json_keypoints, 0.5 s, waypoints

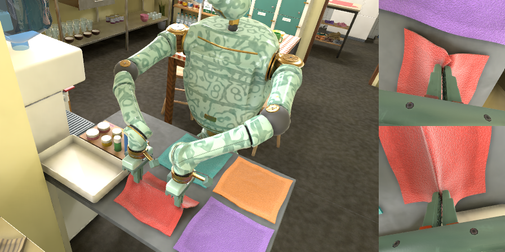R 576 -75 61, 1 1 -100, 100 -1 1, 4. L 581 101 61, 0 0 -100, 100 0 0, 4. Base. Camera 1133 364 816, -74 -35 -58, -49 86 11
{"right": {"points": [575.3, -76.0, 181.3, 563.9, -75.0, 61.2, 588.3, -75.2, 61.3]}, "left": {"points": [580.6, 100.4, 180.6, 593.2, 100.9, 60.7, 568.9, 101.1, 60.6]}, "base": [0.0, 0.0, 0.000]}

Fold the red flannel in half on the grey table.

{"right": {"points": [595.9, -75.6, 230.8, 585.7, -74.9, 110.9, 605.7, -75.0, 110.8]}, "left": {"points": [598.9, 100.4, 230.2, 608.8, 101.1, 110.2, 588.8, 101.2, 110.2]}, "base": [-0.1, 0.0, 0.000]}
